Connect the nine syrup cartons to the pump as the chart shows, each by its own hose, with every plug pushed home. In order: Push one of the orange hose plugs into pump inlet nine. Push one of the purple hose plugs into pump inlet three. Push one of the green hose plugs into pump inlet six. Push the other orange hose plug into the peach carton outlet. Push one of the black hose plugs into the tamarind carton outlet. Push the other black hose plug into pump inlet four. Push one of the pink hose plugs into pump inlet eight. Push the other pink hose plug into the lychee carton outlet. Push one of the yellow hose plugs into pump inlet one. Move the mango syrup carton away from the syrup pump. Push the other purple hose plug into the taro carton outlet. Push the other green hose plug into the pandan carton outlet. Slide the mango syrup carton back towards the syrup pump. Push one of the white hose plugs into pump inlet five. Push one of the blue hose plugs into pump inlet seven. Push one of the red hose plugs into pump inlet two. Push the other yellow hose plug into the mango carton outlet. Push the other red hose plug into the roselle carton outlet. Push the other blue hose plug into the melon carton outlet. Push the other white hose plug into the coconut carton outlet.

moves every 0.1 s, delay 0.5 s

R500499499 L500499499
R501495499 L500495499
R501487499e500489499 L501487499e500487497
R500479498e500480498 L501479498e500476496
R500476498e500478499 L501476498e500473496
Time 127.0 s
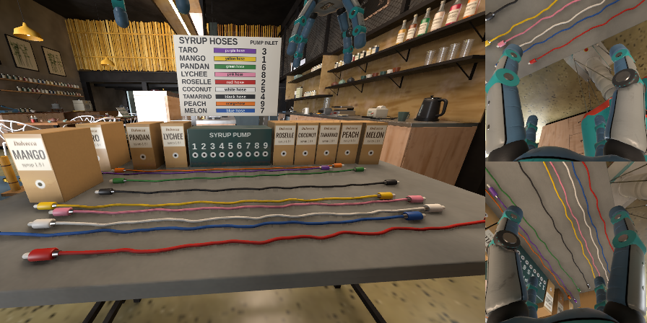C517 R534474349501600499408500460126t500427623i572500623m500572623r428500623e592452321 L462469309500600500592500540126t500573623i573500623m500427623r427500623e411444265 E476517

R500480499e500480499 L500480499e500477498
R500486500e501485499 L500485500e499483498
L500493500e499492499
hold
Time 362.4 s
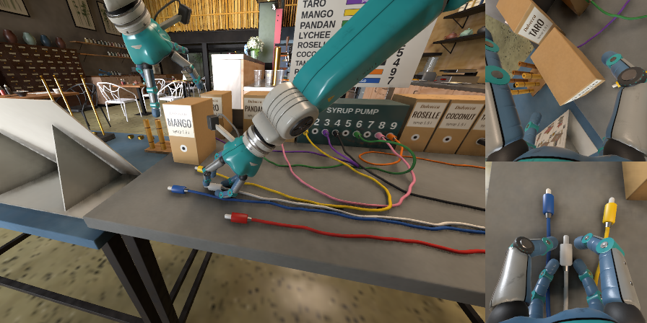C528 R481555335438577516570546555033t500477623i523500623m500523623r478500623e564462312 L456506366517577562596500474112t500563623i596500609m500437623r404500609e400444281 E491528

Rt500505500i495500500m500495500r504500500
Rt500505500i495500500m500499500r501500500
Rt500505500i495500500
Rt500505500i495500500
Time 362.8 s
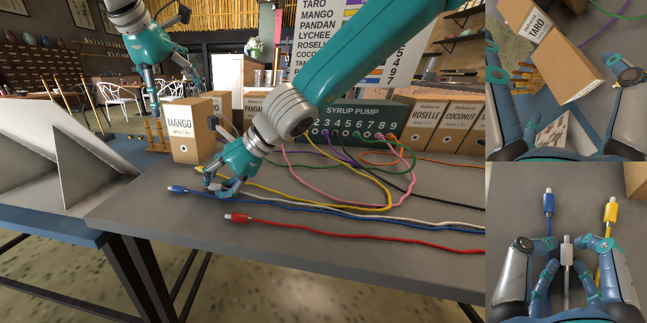C528 R481555335438577515570546555031t500478623i522500623m500522623r479500623e563462312 L456506366517577562596500474112t500563623i596500609m500437623r404500609e400444281 E491528

Rt500505500i495500500
Rt500505500i495500500
Rt500505500i495500500
Rt500505500i495500500
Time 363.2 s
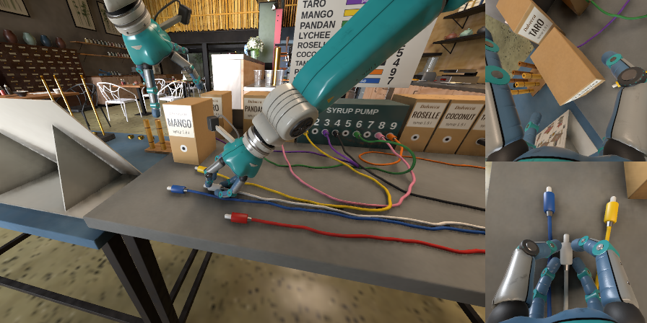C528 R481556335438577515570546555023t500484623i517500623m500520624r481500623e563462312 L456506366517577562596500474112t500563623i596500609m500437623r404500609e400444281 E491528

Rt500505500i494500500
Rt500500499i496500500
Rt500507496i490500494m500488495r510500496
Ri490500494r511500496
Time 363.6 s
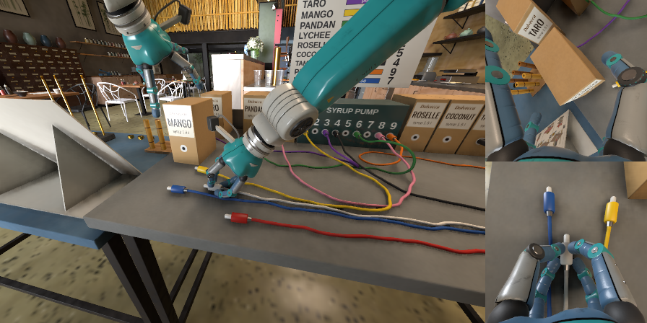C528 R481556335438577515570546555017t500490623i512500623m500520624r481500623e563462312 L456506366517577562596500474112t500563623i596500609m500437623r404500609e400444281 E491528

Rm500489496
R501496500t500506497i490500494
R501492500t500507496i489500493m500489495r511500495
R500486499t500508496i488500493m500487494r513500494
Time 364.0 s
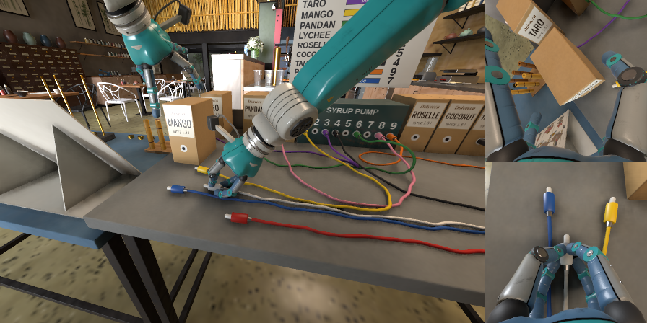C528 R481555335438577515570546555015t500492624i509500624m500521624r480500623e563462312 L456506366517577562596500474112t500563623i596500609m500437623r404500609e400444281 E491528

R500480498i488500493m500486494r514500494
R500474499t500509495i486500492m500485493r515500493
R500473499t500510494i485500491m500484492r516500492
R500482499i484500490m500482491r517500491
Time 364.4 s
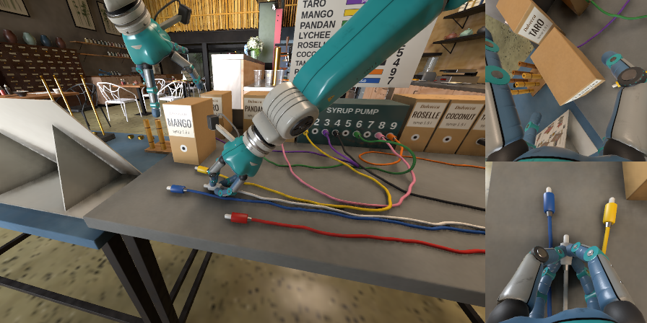C528 R482555335438577516570545555010t500494622i507500623m500518623r482500623e563462312 L456506366517577562596500474112t500563623i596500609m500437623r404500609e400444281 E491528

Rt500511493i483500489m500481490r518500490
Rt500512493i482500488m500480490r519500490
Rt500512492i481500487m500479489r520500489
Rt500513492i480500486m500478488r521500488
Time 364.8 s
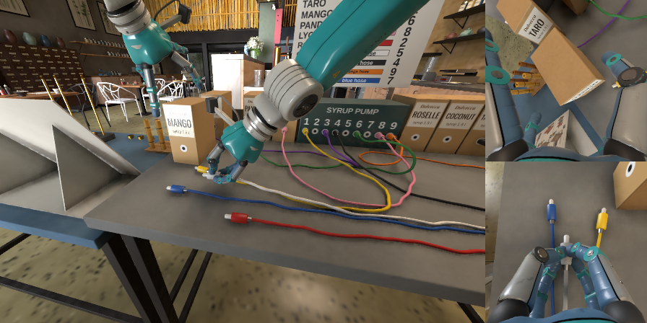C528 R481546335438576516570545555009t500495622i507500622m500518623r483500623e563454311 L456506366517577562596500474112t500563623i596500609m500437623r404500609e400444281 E491528

Rt500514491i479500485m500477487r522500487
Rt500514490i477500484m500476486r523500486
R504494503500502500500t500515490i476500483m500475485r524500486
R510486511500507501500t500516489i476500482m500474484r525500485
R518479520500512501500i475500481m500473483r526500484
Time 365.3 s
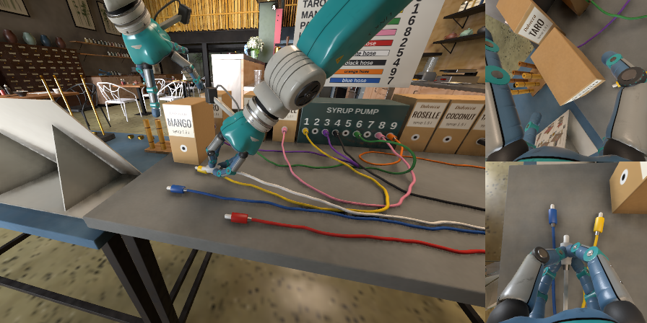C528 R482543335438577516570545555008t500496622i506500622m500517623r483500623e562449310 L456506366517577562596500474112t500563623i596500609m500437623r404500609e400444281 E491528

R525476525501515501500t500517488i474500479m500472482r527500483e524489496
R529476527501517501500t500517487i473500478m500471480r528500482e529493496
R532479527501518502500t500518487i472500477m500470480r529500481e530495495
R534483526501518502500t500518486i471500476m500469478r529500480e530497494
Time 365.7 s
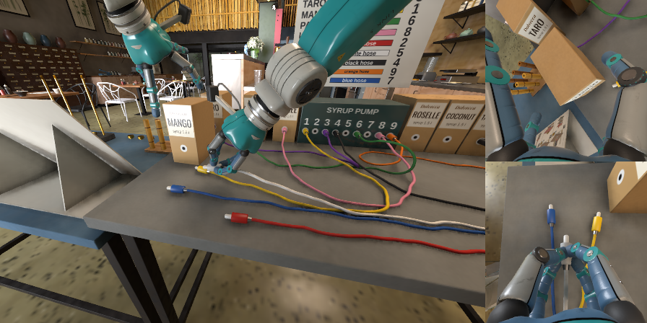C528 R483541337438576519572546552007t500497621i506500622m500517623r484500622e564448309 L456506366517577562596500474112t500563623i596500609m500437623r404500609e400444281 E491528

R536485525501517501500t500519485i470500474m500468477r530500479e530501494
R538489524501517501500i469500473m500467476r531500478e530505494
R541492523502518501500t500520484i468500472m500466475r532500477e528507494
R542495522502518501500i468500471m500465474r532500476
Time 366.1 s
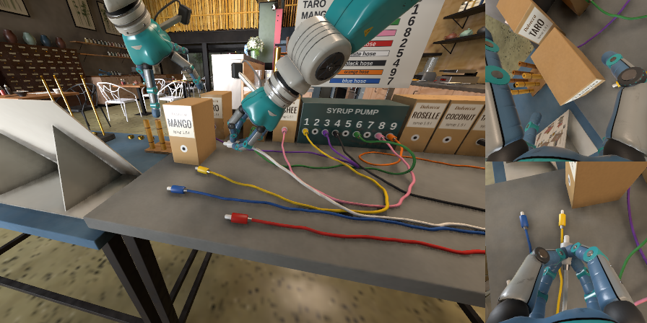C528 R494533348442575532581547536006t500497621i506500622m500517623r484500622e573445308 L456507366517577562596500474112t500563623i596500609m500437623r404500609e400444281 E491528

R543496521501517501500t500521483i467500469m500465472r533500474
R543498521501517501500t500521482i466500468m500464471r534500473
R543499520502518501500t500522482i466500467m500463470r535500472e519507493
R544501519502518500500t500522481i465500466m500463469r535500471
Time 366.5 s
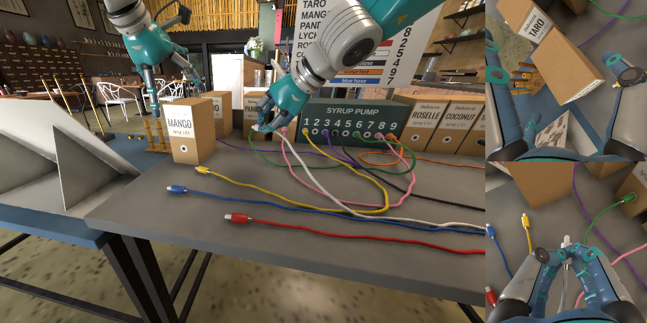C528 R513527361453573550587548511006t500498621i506500622m500517623r484500622e589446305 L456507366517577562596500474112t500563623i596500609m500437623r404500609e400444281 E491528

R544502518502518500500t500523480i464500464m500462468r536500470
R545504517502518501500i464500463m500461467r537500469
R545506517501517501500t500524479i463500462m500461466r537500468e511509496
R545506516501517500500t500524478i463500460m500460464r538500466e508507497
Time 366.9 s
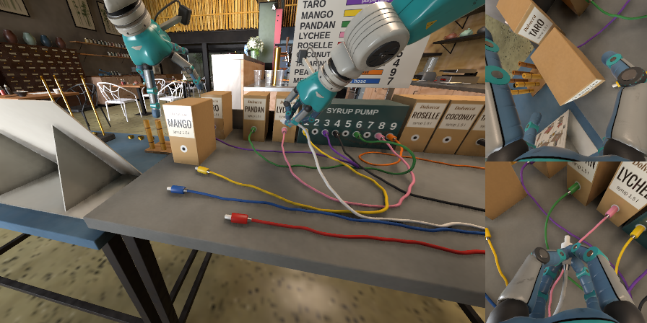C528 R532527370467571562586550489005t500498620i506500622m500517623r484500622e599449301 L456507366517577562596500474112t500563623i596500609m500437623r404500609e400444281 E491528

R544507515502518500500e507510498
R545510510502518500500e507511498
R545514503502518500500i463500461r538501467
R541517499502516500500
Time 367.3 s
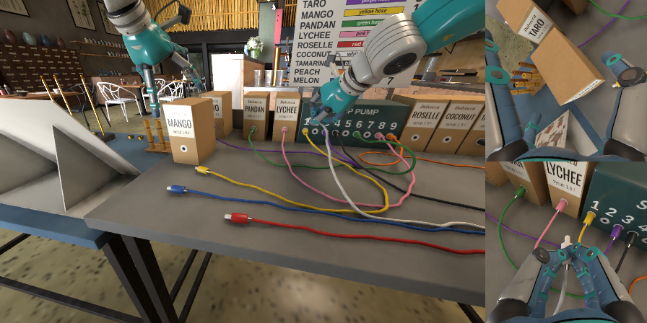C528 R552529379484570570580551468005t500498620i506500622m500517623r484500622e605453299 L456506366517577562596500474112t500563623i596500609m500437623r404500609e400444281 E491528

R533520499502514500500r538501467
R524520505501510500500r538501467
R514518513r538501467
R506513513500501500500r538501467
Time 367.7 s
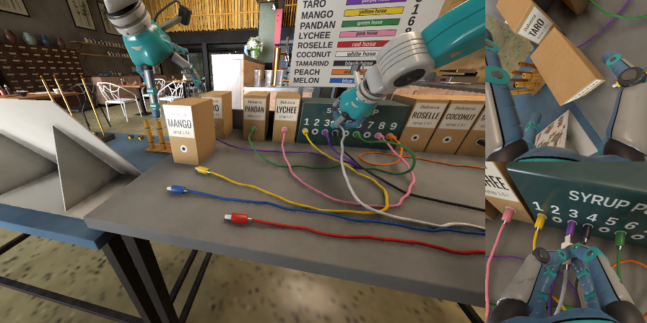C528 R572534383504568574568552449005t500499620i506500622m500517623r485500622e609458298 L456507366517577562596500474112t500563623i596500609m500437623r404500609e400444281 E491528

R502505506r538501467
Rm500460465r538500466
hold
hold
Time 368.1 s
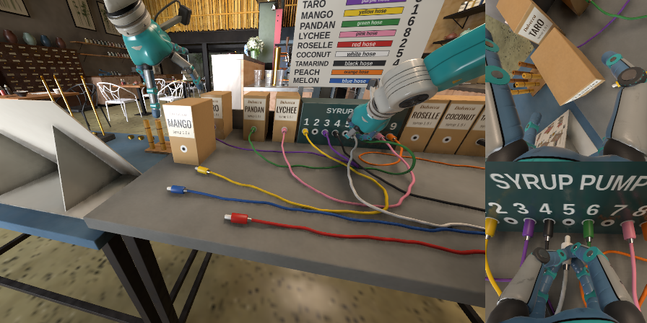C528 R583542385514567573560553440005t500499620i506500622m500517623r485500622e610464298 L456507366517577562596500474112t500563623i596500609m500437623r404500609e400444281 E491528

R500497504501499500500
R501496509501497500500
R501497509e495500504
R501498507e495499504
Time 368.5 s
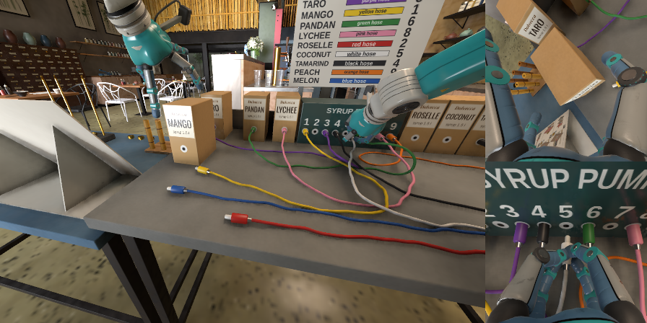C528 R584545388515567573560553440005t500499620i506500622m500517623r485500622e608467299 L456507366517577562596500474112t500563623i596500609m500437623r404500609e400444281 E491528

R501498505e495500504
R502498505
R502498507
R502498508
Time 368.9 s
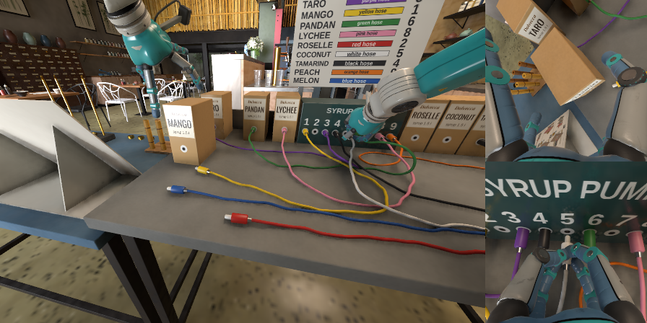C528 R585545391513566574561553442005t500499620i506500622m500517623r485500622e608467300 L456507366517577562596500474112t500563623i596500609m500437623r404500609e400444281 E491528

R502498509
R503497510t500523479
R503497509
hold
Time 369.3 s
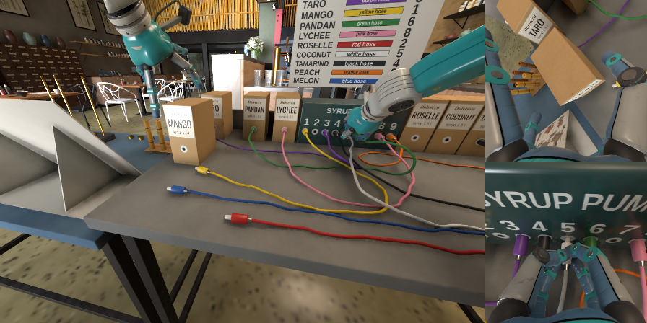C528 R585545393512566574561553442004t500499620i506500622m500517623r485500622e606467301 L456507366517577562596500474112t500563623i596500609m500437623r404500609e400444281 E491528

hold
R502497504t500518485i469500473m500467476r532500476
R502497502t500507496i488500493m500487494r512500494
R501497501t500499500i501500500m500501500r499500500
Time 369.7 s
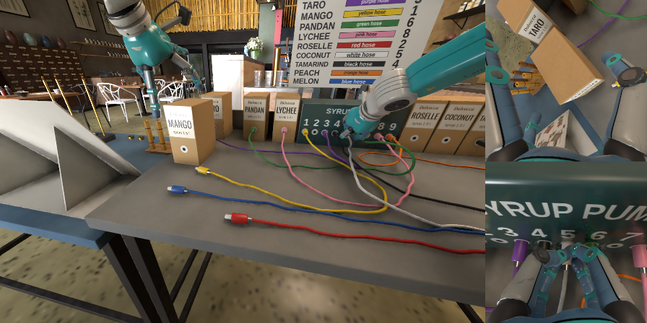C527 R585545396512567573561553442004t500499620i506500622m500517623r485500622e604468303 L456507366517576562596500474112t500563623i596500609m500437623r404500609e400444282 E491528

R501497500t500498500i502500500m500502500r498500500
R500498499t500497500i502500500m500502500r497500500
R500499497t500497500i502500499m500503500r497500500
R500499494t500489501i508500499m500506500r494500500
R499498491t500488502i508500500m500507500r493500500
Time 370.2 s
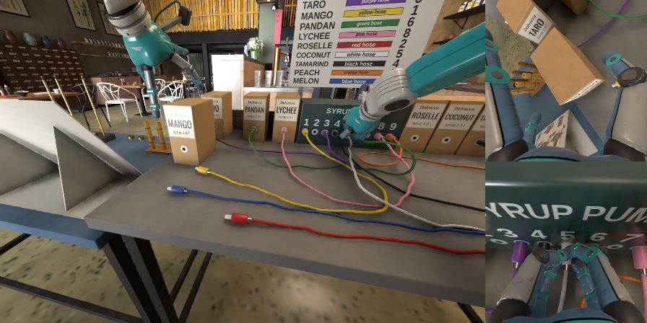C528 R585545396512567574562553442005t500499620i507500622m500517623r484500622e604468302 L456507366517577562596500474112t500563623i596500609m500437623r404500609e400444282 E491528

R497495486t500490502r496500500
R496492481t500494501m500504500r501500500
R495485476i502500500m500499500r504500500
R495481475m500495500r505500500e513483489
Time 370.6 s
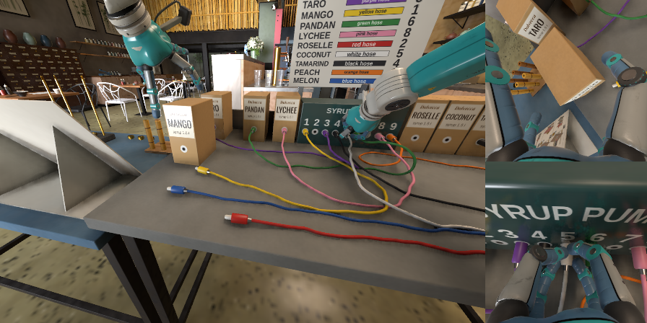C528 R585545395513566574562553442012t500495621i511500623m500521623r480500623e604468302 L456507366517577562596500474112t500563623i596500609m500437623r404500609e400444281 E491528

R497486484m500494500
R499494494
Rm500497500
hold
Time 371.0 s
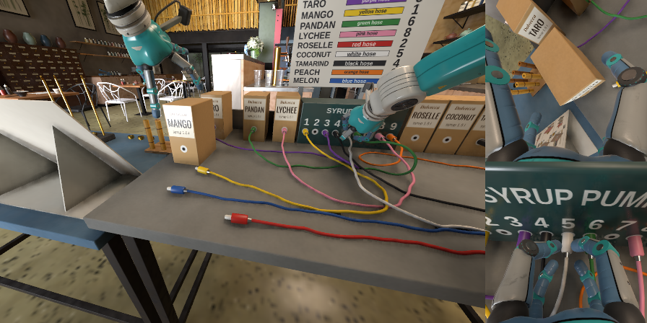C528 R584543388513566574561553442031t500482623i518500623m500526623r476500623e610464298 L456507366517577562596500474112t500563623i596500609m500437623r404500609e400444281 E491528

hold
hold
R488495494500495500500t500496500i504500500m500504500r496500500
R476492487499490500500
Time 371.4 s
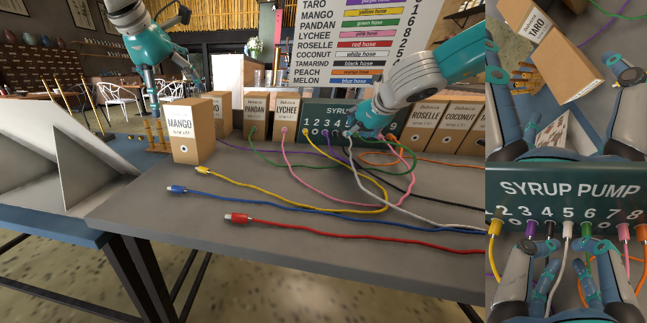C528 R583538383513566574561553442026t500481623i519500623m500521623r480500623e612461296 L456507366517577562596500474112t500563623i596500609m500437623r404500609e400444281 E491528

R465491482499486499500
R458494479499483499500e497493501
R454497477498482500500e494492503
R454498477498482500500 L500499499
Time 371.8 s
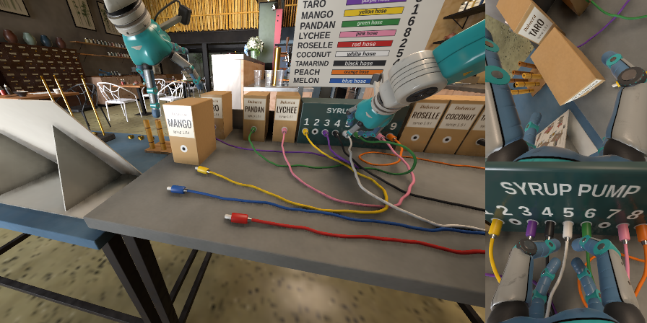C528 R583538383513566574561553442025t500481623i519500623m500519623r481500623e612461296 L456507366517577562596500474112t500563623i596500609m500437623r404500609e400444281 E491528

R454498477498481500500
R453499477498481500500
R453499477498482499500e485496509
R453498477499482499500e483495510
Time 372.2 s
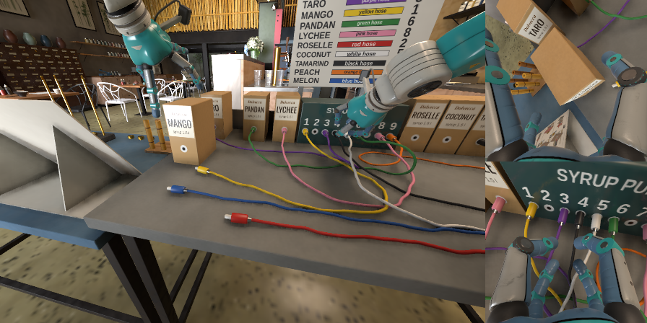C528 R565536375496567574574552457033t500477623i523500623m500523623r477500623e611457296 L456507366517577562596500474112t500563623i596500609m500437623r404500609e400444281 E491528

R454498477499482500500e482496510
R454498477498481500500
R454499478498481499500
R453498478499482499500
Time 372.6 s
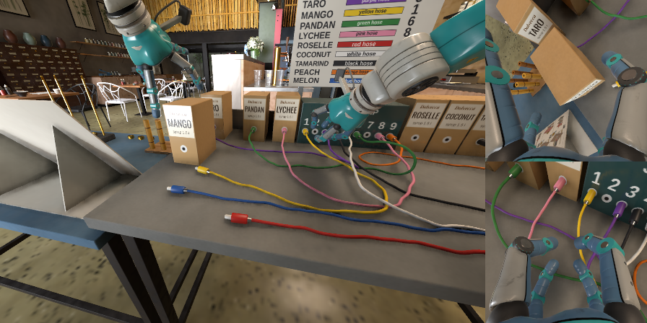C528 R547536367478569569582551475033t500477623i523500623m500523623r477500623e609457298 L456507366517577562596500474112t500563623i596500609m500437623r404500609e400444281 E491528

R453498477499482499500e470493511
R454498477499482499500e466489510
R454498478499482499500
R453499478499481498500
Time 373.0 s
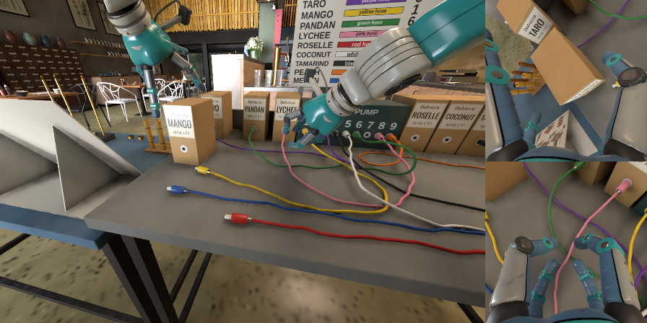C528 R526536357461571559587549497033t500477623i523500623m500523623r477500623e601455302 L456507366517577562596500474112t500563623i596500609m500437623r404500609e400444281 E491528

R454500478499481498500
R455501478499482499500
R459507479499482499500
R463515482499483498500
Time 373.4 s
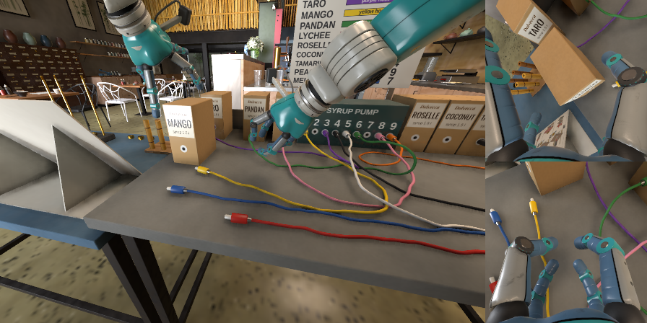C528 R503536346447573543585548523033t500477623i523500623m500523623r477500623e584451308 L456507366517577562597500474112t500563623i596500609m500437623r404500609e400444281 E491528

R471520487499485499500
R480520490500488499500
R491512494500493499500
R498503498500498500500
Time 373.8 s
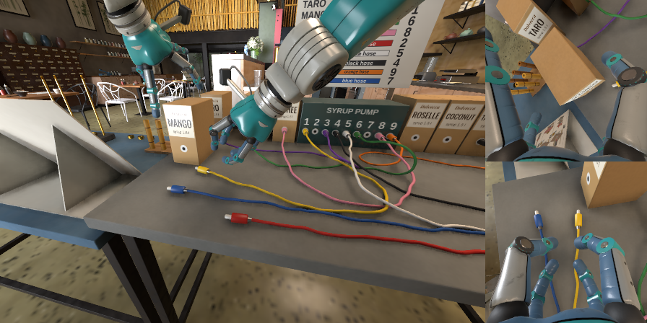C528 R485536337440575527577547543033t500477623i523500623m500523623r477500623e570448309 L456507366517577562597500474112t500563623i596500609m500437623r404500609e400444281 E491528

hold
hold
hold
R500498499
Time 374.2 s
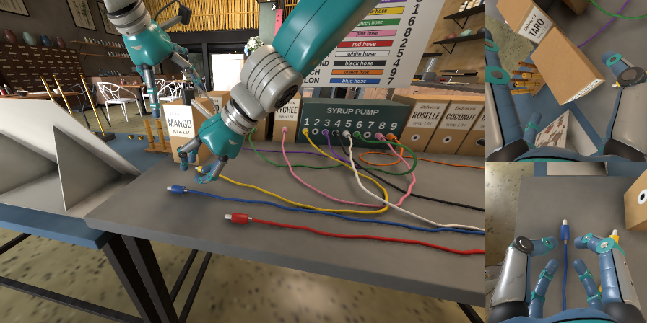C528 R471545331437577512567546559033t500477623i523500623m500523623r477500623e552450309 L456507366517577562597500474112t500563623i596500609m500437623r404500609e400444281 E491528

R495501500
R486506503
R481510504500501500500
R479511504
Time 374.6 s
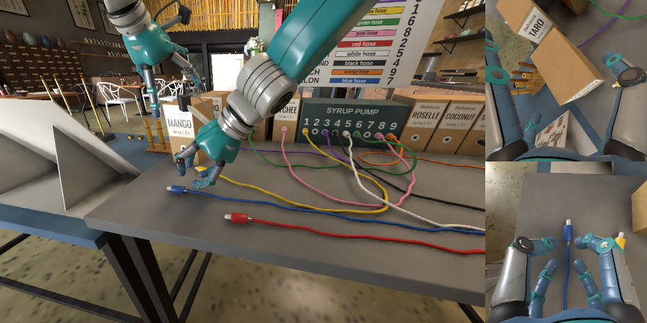C528 R471546331437577511566546560033t500477623i523500623m500523623r477500623e551451309 L456507366517577562596500474112t500563623i596500609m500437623r404500609e400444281 E491528

R484511503500501500500
R491510502500501500500
R497510500
R499510500
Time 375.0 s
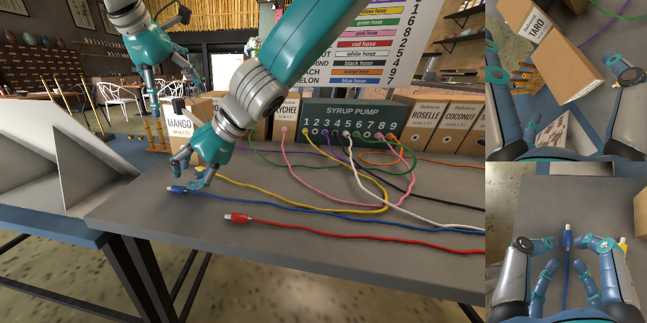C528 R467548332437577511566546560033t500477623i523500623m500523623r477500623e548452309 L456507366517577562596500474112t500563623i596500609m500437623r404500609e400444281 E491528

R500507499
R500503499
hold
Rm500501501r499500501
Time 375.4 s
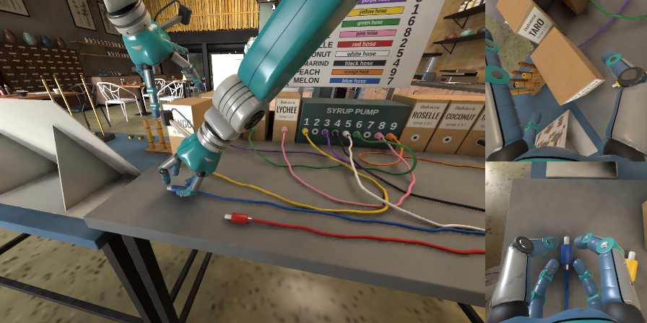C528 R461553333437577512567546559033t500477623i523500623m500523623r477500623e539457307 L456507366517577562597500474112t500563623i596500609m500437623r404500609e400444281 E491528

hold
Rt500504501i495500500m500497501r503500501
Rm500496500
Rt500504500m500496500r504500500
Rt500506500i495500500m500501500r499500500
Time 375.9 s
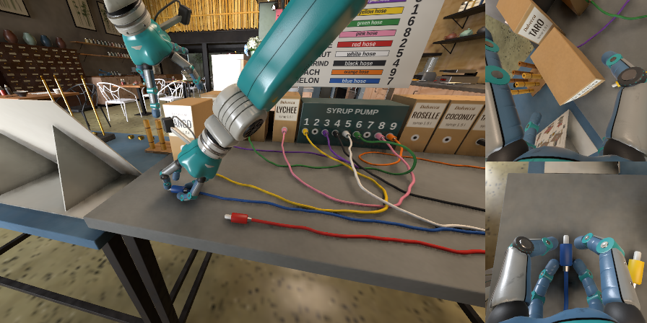C528 R461556333437577512567546559032t500477623i523500623m500522622r477500622e539461308 L456507366517577562596500474112t500563623i596500609m500437623r404500609e400444281 E491528

Ri495500500m500501500r499500500
Rt500505500i495500500
Rt500506500i495500500
Rt500505500i495500500
Rt500505500i495500500
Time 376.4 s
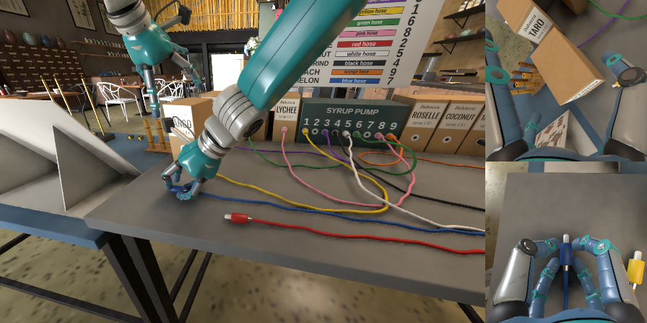C528 R461556333437577512567546559025t500481623i519500623m500519623r480500623e539461308 L456507366517577562596500474112t500563623i596500609m500437623r404500609e400444281 E491528

Rt500504500i495500500
R500497499t500500499i494500499
R501494499t500507495i490500494m500490496r510500496
R501489499t500519487i475500481m500473484r527500485
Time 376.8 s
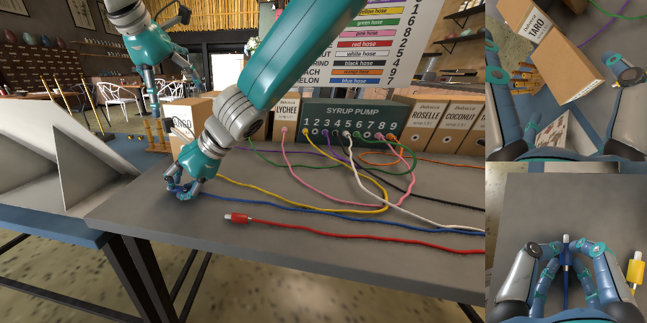C528 R461556333437577512567546559018t500489623i513500623m500520623r480500623e539461308 L456507366517577562596500474112t500563623i596500609m500437623r404500609e400444281 E491528

R500482499t500527479i466500466m500463471r538500471
R500477499t500521484i472500474m500469478r532500477
R500473499t500518487i475500479m500474483r529500480
R500477500
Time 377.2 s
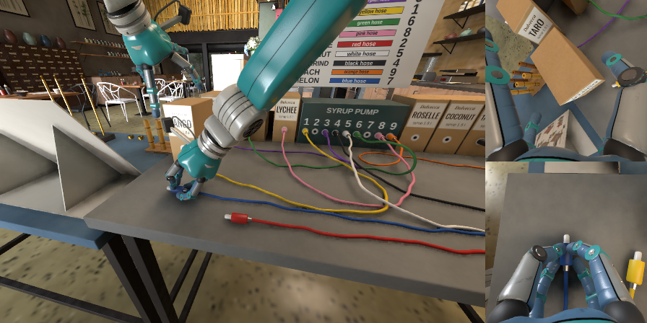C528 R461555333437577512567546559016t500491623i508500624m500520623r479500623e539460308 L456507366517577562596500474112t500563623i596500609m500437623r404500609e400444281 E491528

R500488499
R500496499
hold
hold
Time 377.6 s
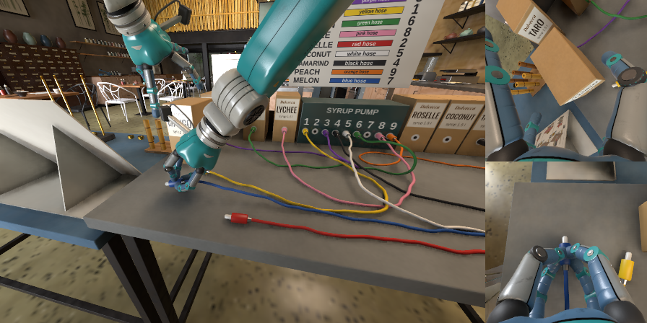C528 R461549333437577512567546559006t500495621i505500621m500515621r482500622e539454307 L456507366517577562596500474112t500563623i596500609m500437623r404500609e400444281 E491528

hold
hold
hold
R506486497501504501500
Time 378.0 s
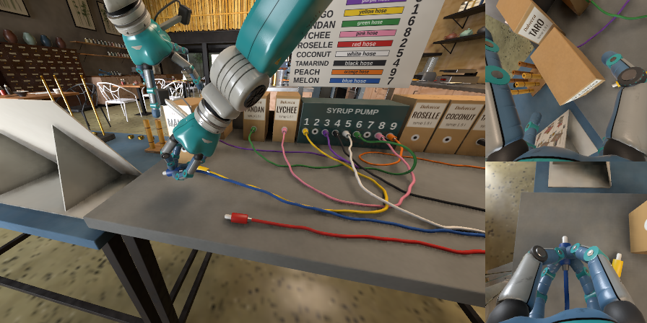C528 R461544333437577512567546559007t500495621i505500621m500515621r482500622e538449305 L456507366517577562596500474112t500563623i596500609m500437623r404500609e400444281 E491528

R512473494501508501500m499474483r530499480
R519463493500511501500m499474483r530499480e534476501
R524459493501513502500m499474483r530499480e539475499
R529460495501515503500m499474483r530499480
R534465498501515502500m499474483r530499480
R540471501501515502500m499474483r530499480
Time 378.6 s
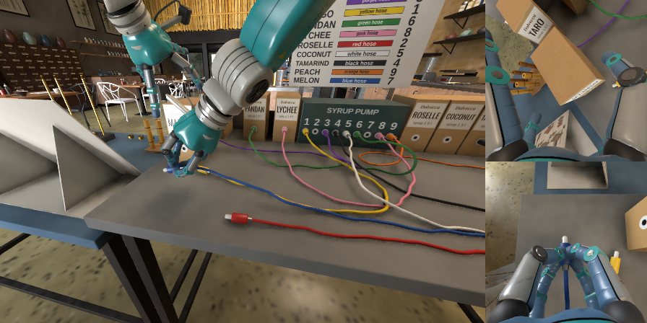C528 R463538332437576517570546555007t500495621i505500621m500515621r482500622e545446306 L456507366517577562596500474112t500563623i596500609m500437623r404500609e400444281 E491528

R543477504501515502500m499474483r530499480e545492493
R545484507501515502500m499474483r530499480e542496492
R546489510502514501500m499474483r530499480e541499491
R547493511502514501500m499474483r530499480e540502490
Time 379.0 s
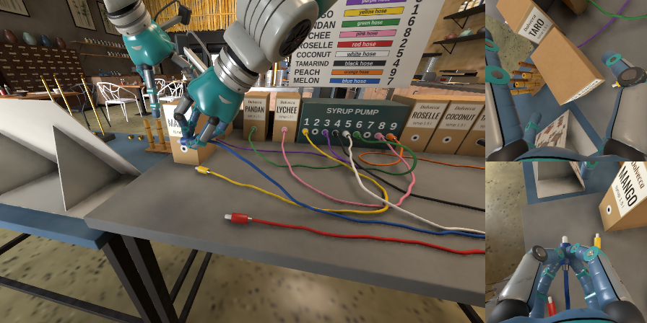C528 R476522331440574531578548540007t500495621i505500621m500515621r482500622e563436305 L456507366517577562596500474112t500563623i596500609m500437623r404500609e400444281 E491528

R547495511501513502500m499474483r530499480e538503488
R547496511501513502500m499474483r530499480e536505487
R547497512502514501500m499474483r530499479e535506486
R547499513502514501500m499474483r530499479e532507485
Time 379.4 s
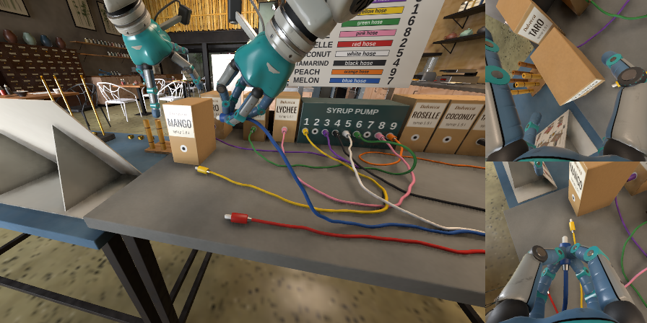C528 R493515334445571544583550524007t500495621i505500621m500515621r482500622e578434303 L456507366517577562596500474112t500563623i596500609m500437623r404500609e400444281 E491528

R547502514502513501500m499474483r530499479e529509485
R546504514502513501500m499474483r530499479e527509485
R545505514502514501500m498474483r530499479e527515486
R545507515502514500500m498474483r530499479e526519487
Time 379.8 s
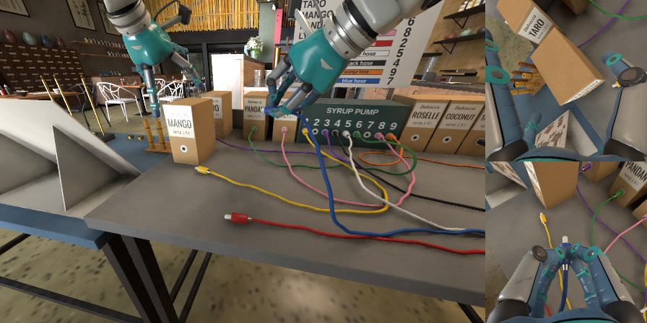C528 R517513340455568557586551506007t500495621i505500621m500515621r482500622e600436296 L456507366517577562596500474112t500563623i596500609m500437623r404500609e400444281 E491528

R545508516502514500500m498474483r530498479e523516487
R545509516502514501500m498474483r530498479e518512488
R544510516502513501500m498474483r530498479e515510489
R544510516503513500500m498474483r530498479e512510491
